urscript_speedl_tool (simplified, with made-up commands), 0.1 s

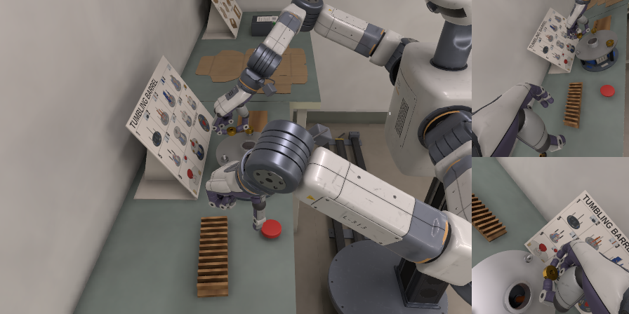R -44 605 844, 0 100 1, -97 1 -25, 13, tips 18 27 107, 17 65 108, 7 45 63, -10 43 56, -22 42 51. L -14 486 441, 0 100 0, 63 -1 -77, 63, tips 15 -8 124, 23 -86 126, 6 -85 126, -10 -41 66, -22 -39 59. Base. Camera 771, -3 63 77, 100 5 0

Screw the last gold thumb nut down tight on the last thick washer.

right: speedl(in_tool([0.092, 0.079, 0.057, 0.00, 0.00, -0.13]), a=5)
right: rq_move(255)
right: set_thumb([0.000, 0.000, 0.000])
right: set_index([0.000, 0.000, 0.000])
right: set_middle([0.000, 0.000, 0.000])
right: set_ring([0.000, 0.000, 0.000])
right: set_little([0.000, 0.000, 0.000])
left: speedl(in_tool([0.000, 0.000, 0.000, 0.00, 0.00, 0.00]), a=5)
left: rq_move(87)
left: set_thumb([0.000, 0.000, 0.000])
left: set_index([0.000, 0.000, 0.000])
left: set_middle([0.000, 0.000, 0.000])
left: set_ring([0.000, 0.000, 0.000])
left: set_little([0.000, 0.000, 0.000])
set_base([0.000, 0.000, 0.00])
